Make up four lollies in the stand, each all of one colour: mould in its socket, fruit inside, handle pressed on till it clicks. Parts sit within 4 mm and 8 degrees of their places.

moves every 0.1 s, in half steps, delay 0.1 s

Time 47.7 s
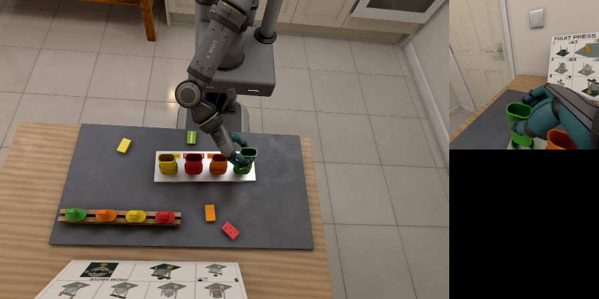C563 R531662328576565503504499400023t513522605i520558605m505557606e525587407

hold
R501504502500498504500
R502512504499496507500
R502524504499496507500e512508489
R499534503
R498540501
R498542501
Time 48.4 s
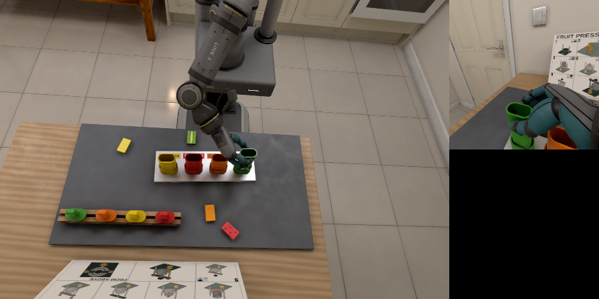C563 R531665329574568504506499400023t513522605i520558605m505557606e526589405

R500538500
R500532500
R499522498
hold
hold
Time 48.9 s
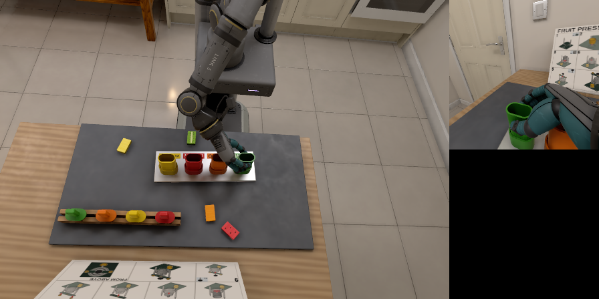C563 R531672329573568504506499400023t513522605i520558605m505557606e527591401

hold
hold
Rt501503499i500499500m500498499
R500498500t499500500i499500500m500499500
R500496500t500499500i500501500m500501500
R500492500t500498500i500502500m500502500
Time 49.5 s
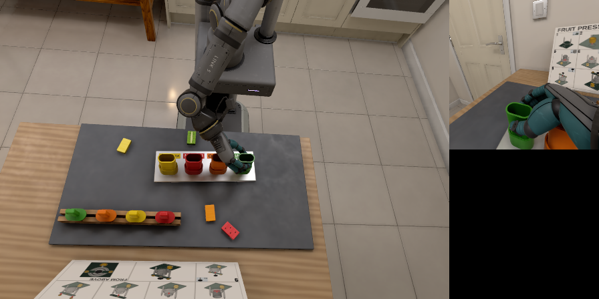C563 R531672329573568504506499400025t513521605i520559605m505558606e527591401

R498474501t500498500i500503500m500503500
R497454499t500497500i500503500m500503500
R497434499t500492500i500508500m500508500
R497426499i500506500
R500442500i500503500
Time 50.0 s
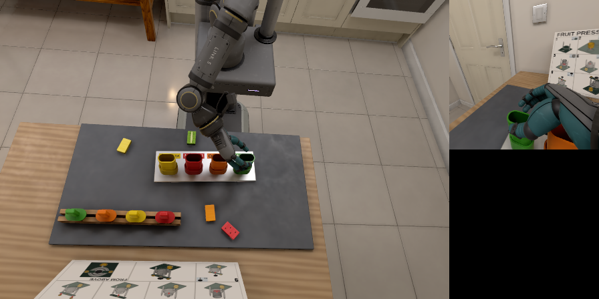C563 R531663329573568504506499400040t513513605i520566605m505566606e526588406

Rm500501499
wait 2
Rt499500500
R497498499
Ri500501500
Rt500498500i499504501m500497499
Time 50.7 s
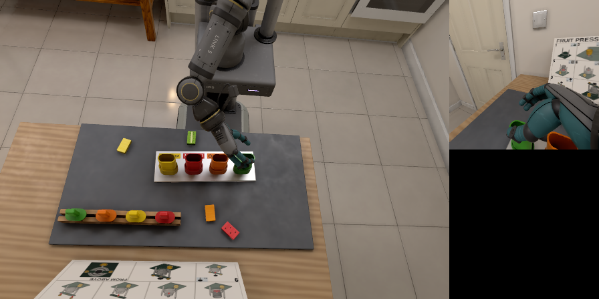C563 R531660329573568504506499400041t513512605i520566605m505566605e525586409

Rt500491501i497511502m499483490
Rt500483500i496518500m499473474
R500500500t500480498i495517498m500475466
Ri495512497m501487471
Rm501498484
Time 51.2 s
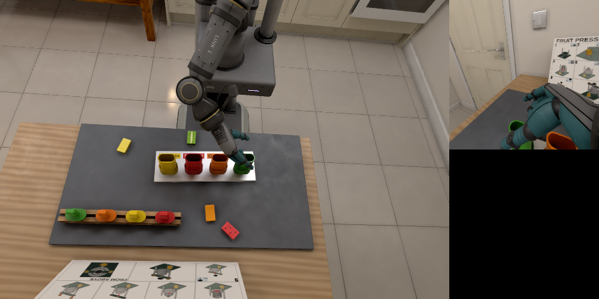C563 R531660329573568504506499400056t512493604i515587605m505537572e525586409

Rm500499493
Rm500500495
R497496499t500507501i500498501
R486480499498500501500t500513501i500492501
R472462499495498503500t500515501i500489501
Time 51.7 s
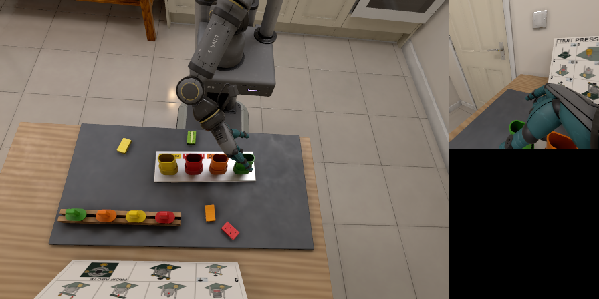C563 R531659329573568504506499400053t513496604i513586605m505537562e525586409

R444458506480496509500t500513500i500488500
R418464513465494515500t500512500i500488500
R396484523449490524500t500507500i500487500
R385500527440486533500t500507500i500494500
R382516531436482542500i500495500e479510475
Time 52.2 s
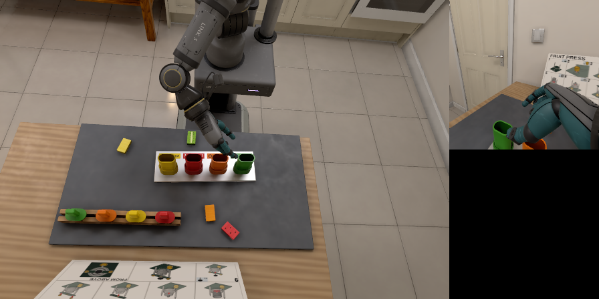C563 R517654331566574491512478403028t513512605i513567605m505537562e520585412

R383526533438478548500t500501500
R385530532439474552500t500503500i500495500m500500498
R385534532441470555500t500499500i500499500m500499500
R385536532447468557500t500504500i500495500m500500499
R385540532450464558500t501500500i500501500m500500501
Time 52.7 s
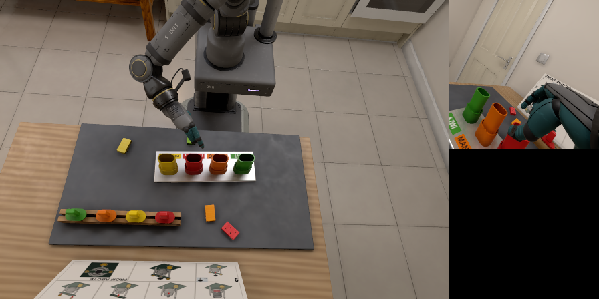C563 R494660336543584468539451422023t512515605i513563605m505536562e515589403

R383542533453464560500t501500500i500501500
R383544533453464560500t500499500i500502500
R385546532457464563500
R388548532458466564500e442552457
R388550532462468567500e446552464
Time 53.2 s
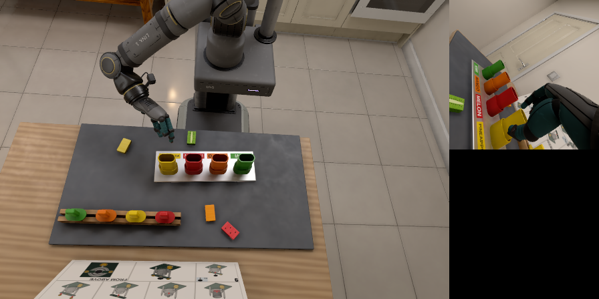C563 R472668341519585450573454450023t513515605i513564605m505537562e505598393

R388552532464470570500
R389556531469474572500
R393562530475478571500
R409568525482484563500
R428572519488488552500
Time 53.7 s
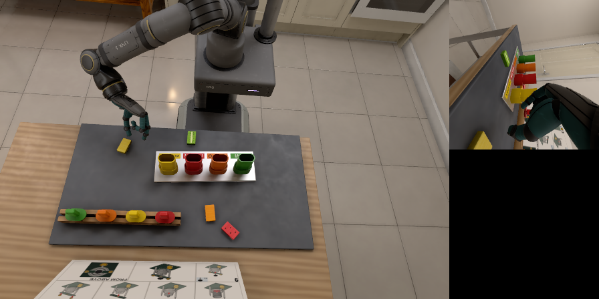C563 R449680347491575434595487472023t513515605i513564605m505537562e495607389

R455568514
R476560506497498520500
R490540503
R498524501
hold
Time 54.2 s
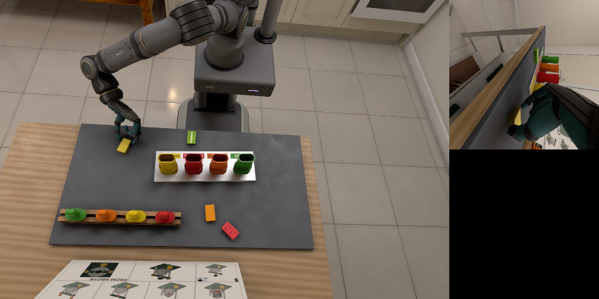C563 R444689348483572432597498474023t513515605i513564605m505537562e492612386

hold
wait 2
R501498497t500503500i500497500
R501496497501500502500t500505500i500495500
Rt500505500
R499498498t500505500i500495500
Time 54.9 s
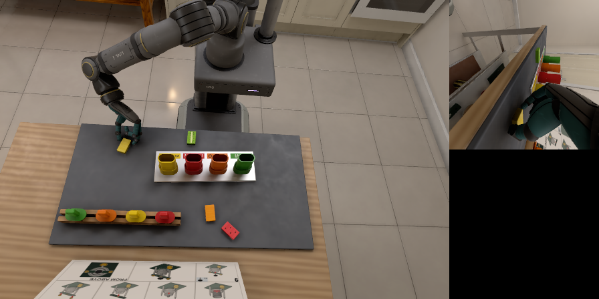C563 R444689348483572433597498474019t513518605i513561605m505537562e492612386

Rt500504500i500495500
Rt500504500i500495500
Rt500502500i500497500
Rt500502499i500498499m500500499
Rm500500498
Rt500504499i500496499
Rm500500498
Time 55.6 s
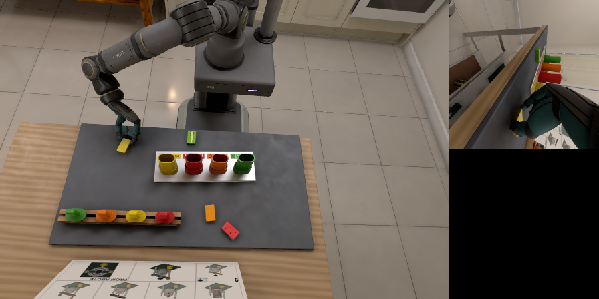C563 R444689348483572433597499474013t513521604i513557605m505537561e492612386

hold
hold
R502494499
R502474499500494504500
R505450497501488511500
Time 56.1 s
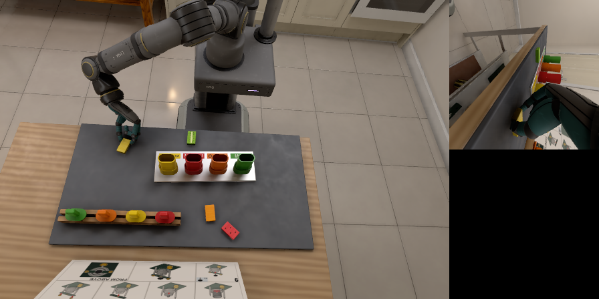C563 R444688348483572433597499474012t513522604i513557605m505537559e493611386

R513430491504472523500e540468506
R524424485509456536500
R530430479511444549500
R533442477512436555500
R533452477511434558500
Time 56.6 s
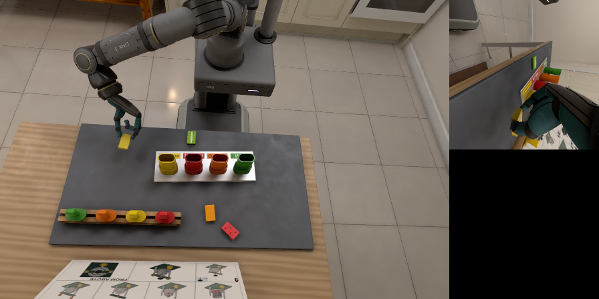C563 R449675345485571432596526505012t513522604i513557605m505537559e502605387

R532458480511432558500
R531462481511432558500
R531464481511432558500
R530468479511434558500
R531470481510434559500e573490508
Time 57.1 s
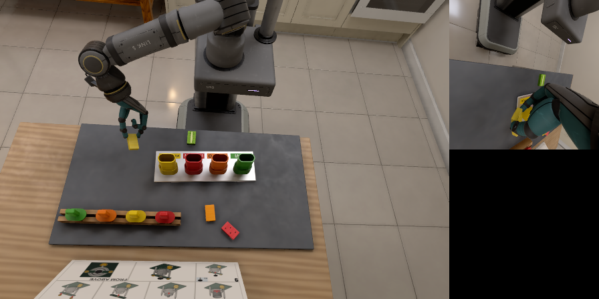C563 R454669342488571431573554542012t513522604i513557605m505537559e514601388

R529470482510434559500
R529472482508432560500
R527472483508432560500
R526474481508432560500
R526474481508434560500
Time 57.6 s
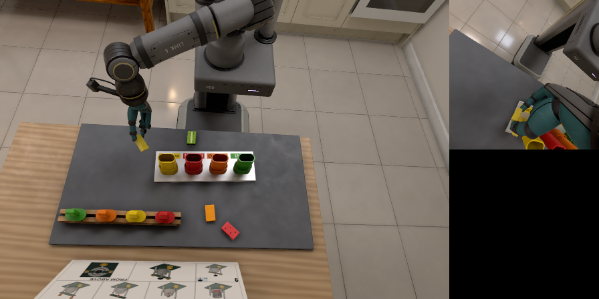C563 R460663338491571430523570568012t513522604i513557605m505537559e528599391

R527474483508434560500
R529474482505434559500
R529474482505434559500
R529476482503434560500
R528476480504434562500
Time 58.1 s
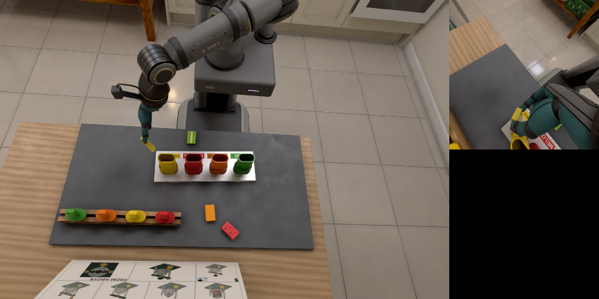C563 R465658335494570429466565568012t513522604i513557605m505537559e541598398

R528476480504434562500
R528476480503434560500
R529476482503434560500
R529478482502434561500
R532480480502434561500
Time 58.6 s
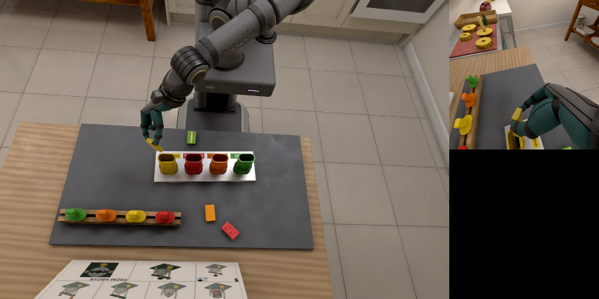C563 R471654331497570429416537540012t513522604i513557605m505537559e551598407

R531482478502434561500e527492549
R531488478500436557500e514486547
R530498479500442553500e495476541
R524516485499452544500
R517530489500466532500
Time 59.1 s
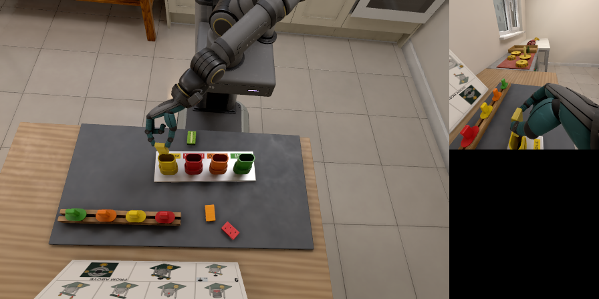C563 R477652328500570429400507506012t513522604i513557605m505537559e553595416

R511528494500478521500
hold
R502508499
hold
hold
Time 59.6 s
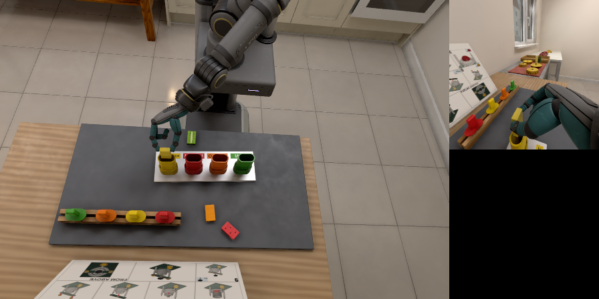C563 R478656327501570429400498497012t513522604i513557605m505537559e549592417

hold
R498508501497500499500
R497516504496500500500
R497528504
R497536504
R498540501498500501500
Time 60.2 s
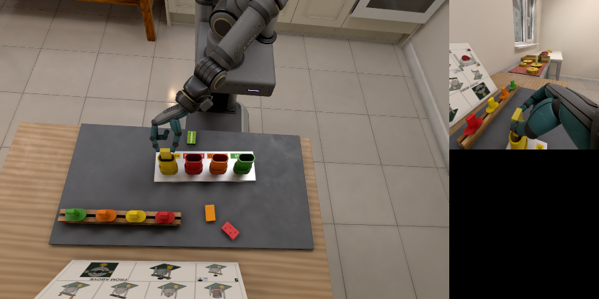C563 R478659327501569427400497497012t513522604i513557605m505537559e547591416

R500538500
R500532500
R499524498
R497516499
hold
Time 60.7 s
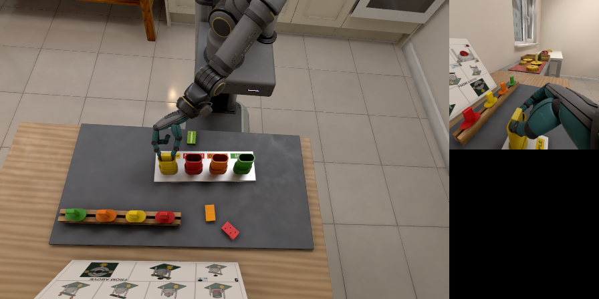C563 R478665327500568427400497497012t513522604i513557605m505537559e545591413

hold
hold
hold
Rt499502500i500498500
Rt500501500i500499500
Rt500499500i500501500
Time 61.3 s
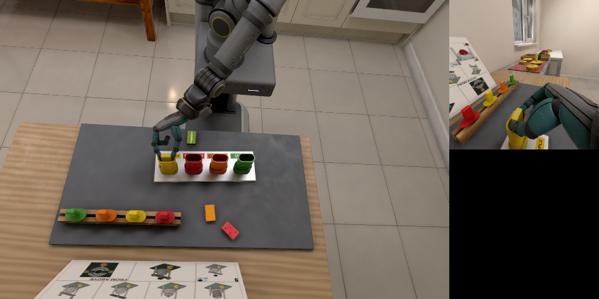C563 R478666328500568427400497497013t512521605i513557606m505537559e545591413

Rt500498500i500502500
hold
hold
hold
hold
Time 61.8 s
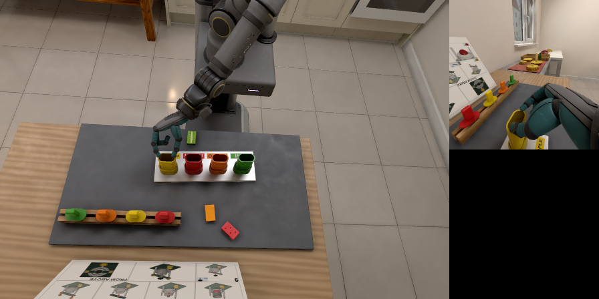C563 R478666328500568427400497497016t512520605i513559606m505537559e545591413

hold
hold
hold
hold
hold
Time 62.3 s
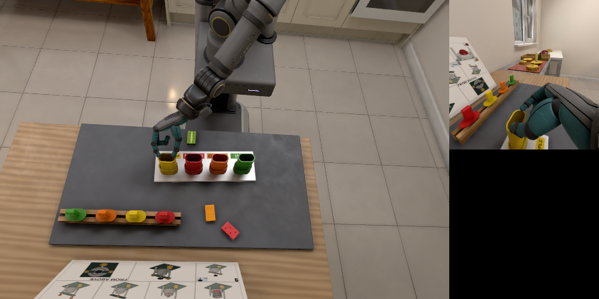C563 R478666328500568427400497497016t512520605i513559606m505537559e545591413

R501476497t501496500i500504500
R504456495500496500500t501495500i500505500m500500501
R520446478503490501500m500500502
R536452462506482499500
R556472439509472500500t500499500m500500502
R569490426512462500500
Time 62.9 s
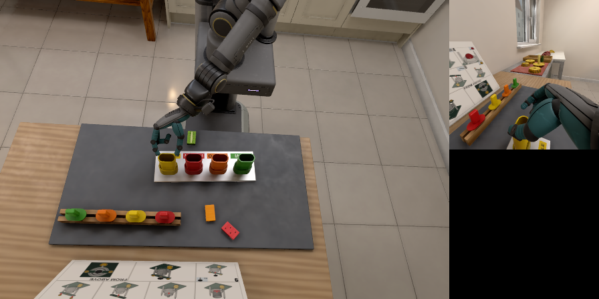C563 R481658324504570428400497491023t513515605i513564606m505537561e546590416

R574506418513456502500
R575514417514454504500
R575520417512452505500
R576522419512452505500
R576526419512452505500
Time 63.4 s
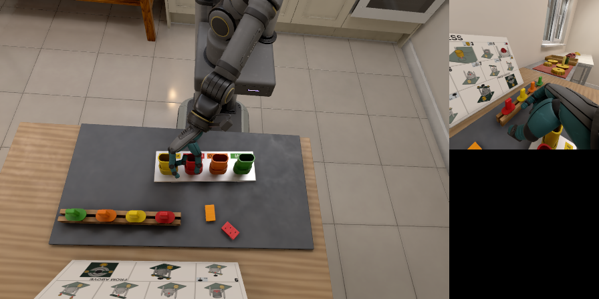C563 R496661310521576438407497464023t513515605i513564606m505537562e537588410

R576530419512452505500
R578536418510452506500
R578546418510454506500
R576564422509458504500
R569582427507462505500
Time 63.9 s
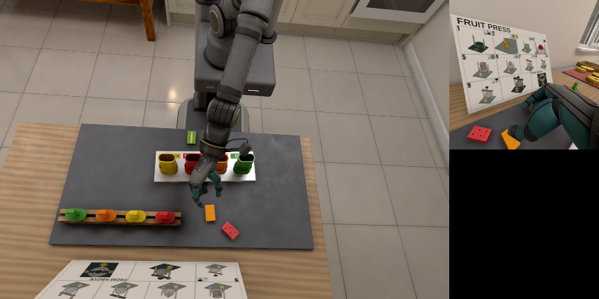C563 R511668295534581453422497437023t513515605i513564606m505537562e527592399

R554594445506472503500
R536598462504480503500
R521588479
R509572491
R503546496
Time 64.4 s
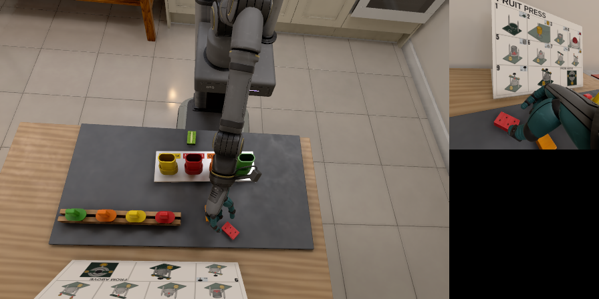C563 R520684286539584462433498426023t513515605i513564606m505537562e522602388

hold
hold
hold
hold
R501502502t500503500i500496500
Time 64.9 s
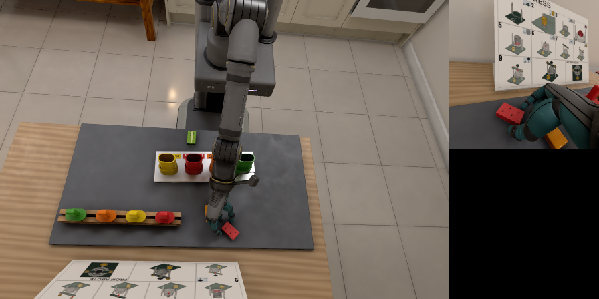C563 R520689286539584462433498426022t513515605i513563606m505537562e522603387

R501502502498500501500t500506500i500494500
Ri500494500
R500502500t499505500i500494500
R500502500t499504500i500494500
Rt499505500i500494500
Rt499502499i500497499
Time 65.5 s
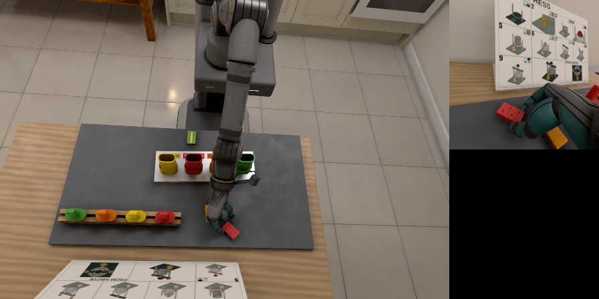C563 R520689286539584462433497426014t514520605i513556606m505537562e522603387

Rt499503499i500497499m500500499
Rm500500498
hold
Rm500500498
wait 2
R497498499500502500500
R498476501503508496500
R494454506505516493500
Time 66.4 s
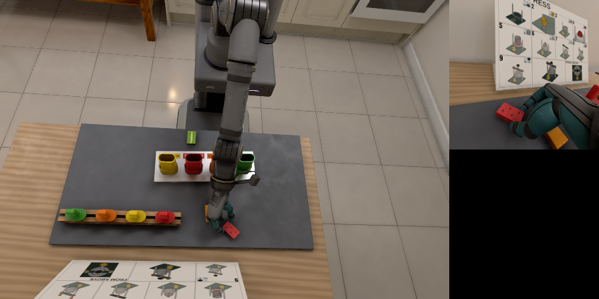C563 R520688286539584461432498427013t513520604i512555606m505537560e523603387

R489434517512534484500
R484430529516554475500e612490541
R481432536518568467500e623504541
R482436537520578462500e613516536
R482442537519580460500
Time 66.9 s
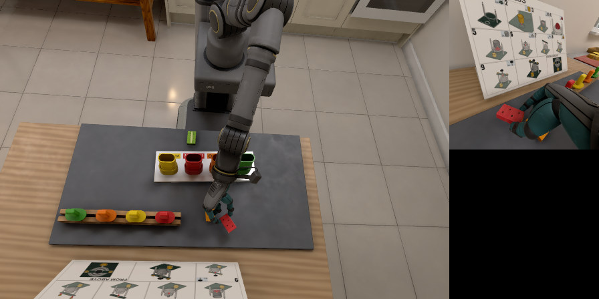C563 R517676292539581456412518456013t513520604i512555606m505537559e539601393

R480452538521582459500
R479460537521582456500
R479466537521582456500
R479470537520580454500
R481470536520578454500
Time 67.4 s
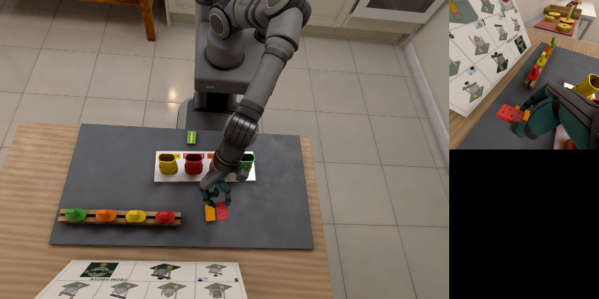C563 R513669298536577447412547508013t513520604i512555606m505537559e547604395

R481472536521578452500
R480472534520576450500
R480474534519576448500
R480474534517576447500t501503499
R480476534517574447500
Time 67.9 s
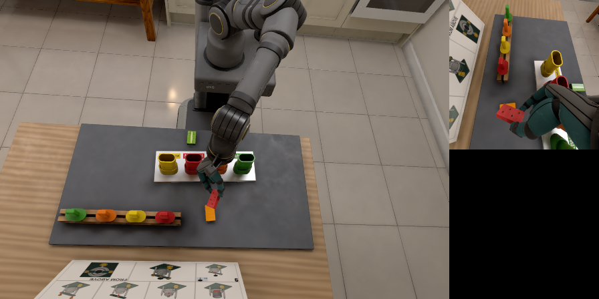C563 R510664304532573439442566548013t513521604i512555606m505537559e543604393

R480476534516574446500
R482476533515572444500
R482476533514572442500
R481476536514572442500
R480476534513572440500
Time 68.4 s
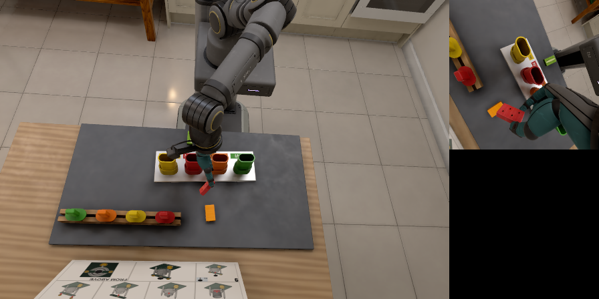C563 R506660310527568432498571570013t513521604i512555606m505537559e535601392

R481476536512570439500
R481478536509570438500
R481478536509568438500
R481478536506568437500
R481478536505568435500
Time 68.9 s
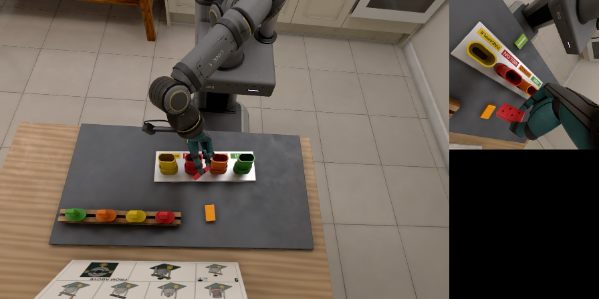C563 R502655317519563424560554559013t513521604i512555606m505537559e529596395

R479478537505566435500
R478480539503566435500
R478482539503564435500
R477490540501562436500
R478500539498556439500
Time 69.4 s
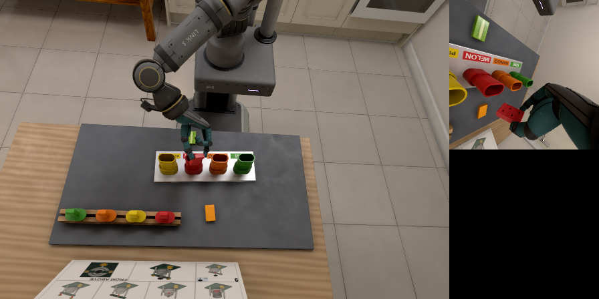C563 R498652324511557419595519526013t513521604i512555606m505537559e523590402

R483516532498546451500
R489530522498534463500
R492528511499522478500
R496520505
hold
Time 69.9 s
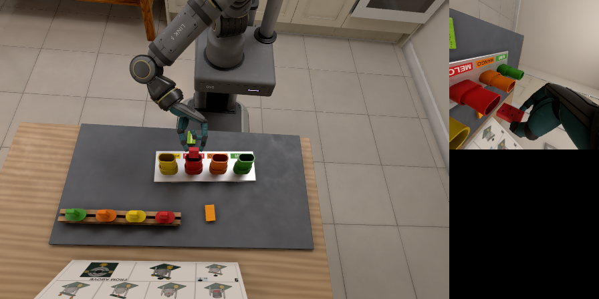C563 R496656328506555416600499507013t513521604i512555606m505537559e520588404

hold
hold
hold
R500508500500492500500
R499518503500488500500
R499530503500488500500
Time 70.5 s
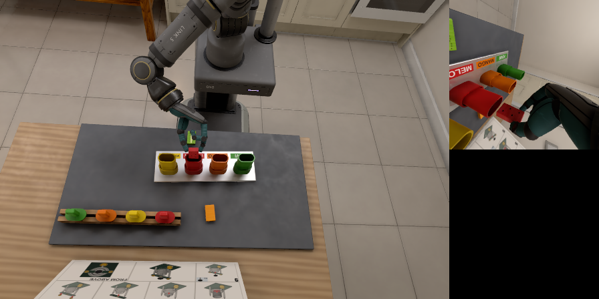C563 R496657328508555417600499509013t513521604i512555606m505537559e520589403

R499538503
R500540500
R498538501
R498532501
R498524501
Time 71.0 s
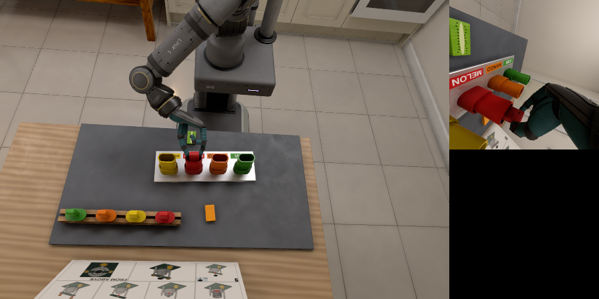C563 R496664328511555417599499512013t513521604i512555606m505537559e519592398

R500516500
hold
hold
hold
hold
Rt500501500
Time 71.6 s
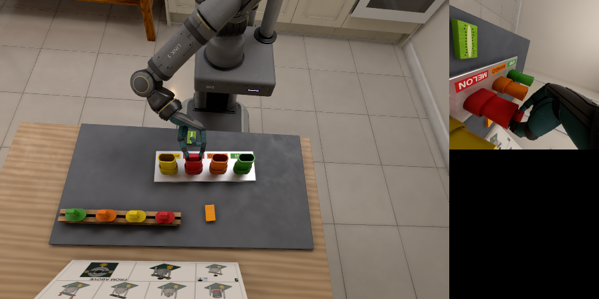C563 R496666328511555417599499512013t513521604i512555606m505537559e519593397

Ri500499500
Rt500499500i500501500
Rt500499500i500502500
Rt500498500i500502500
hold
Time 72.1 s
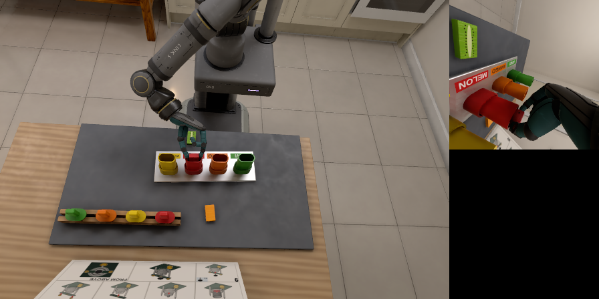C563 R496666328511555417599499512015t513519604i512557606m505537559e519593397

Ri500502500
Rt500501500i500503500m500500501
Rm500500502
Ri500501499
Rm500500502
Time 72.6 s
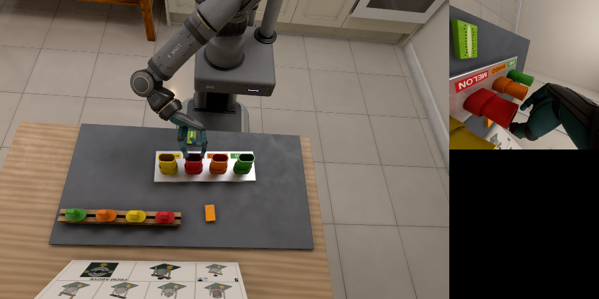C563 R496666328511555417599499512016t513519604i513560606m505537561e519593397

hold
hold
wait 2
R499472498t499495500i500504500
R499444498501502497500
R502404495505508488500
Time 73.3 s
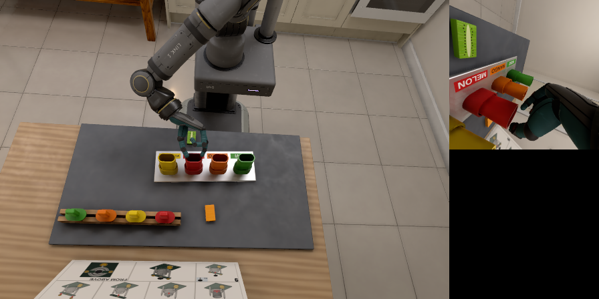C563 R496663328511555417599498512020t513517604i513562605m505537562e519592398

R503382489510518476500e503462563
R507388480515530462500
R510412472521542447500
R512446468524550436500
R514474467526556431500
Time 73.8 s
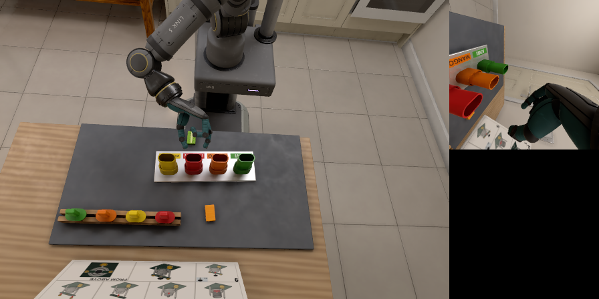C563 R498645325509560421596475492023t512515604i513564605m505537562e520586408

R514494467526560431500
R514506467527562433500
R512514468525564434500
R511518471526566435500
R511522471524568436500
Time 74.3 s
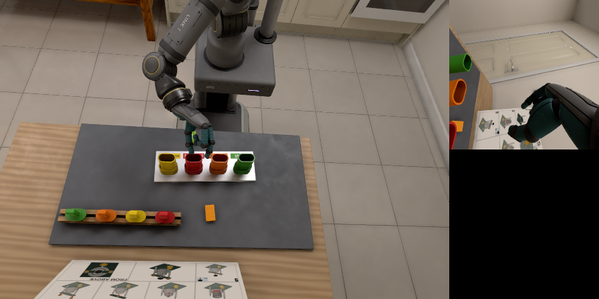C563 R500646319507570429566443451023t512515604i513564605m505537562e520584413

R511524471525570438500
R511526471524570441500
R511528471524572444500
R511530471525574445500
R511532471525574445500e528500505
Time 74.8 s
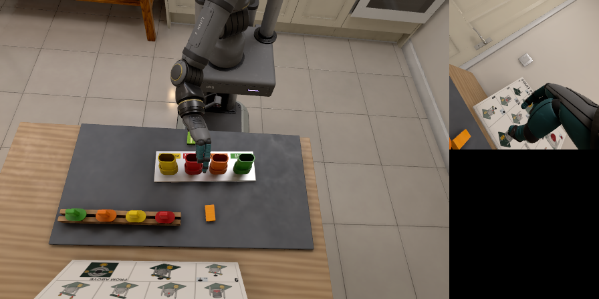C563 R502651313505578437512437423023t512515604i513564605m505537562e521583418

R512534473524576448500e543506495
R512536473524578448500e564514483
R512538473523580451500e593528474
R512542473524580452500e624550464
R515542469522582453500
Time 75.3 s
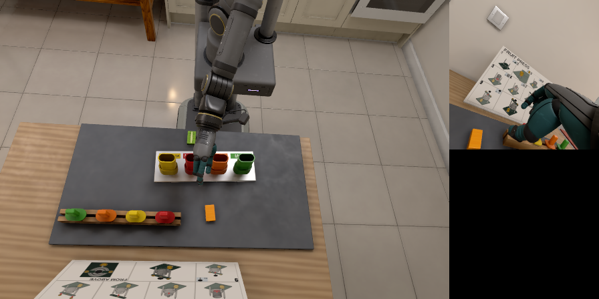C563 R504658309503586449453456424023t512515604i513564605m505537562e533586414

R516542466520582457500
R519544464519584460500
R521552463518582463500
R521568463519582464500
R517586465519578469500
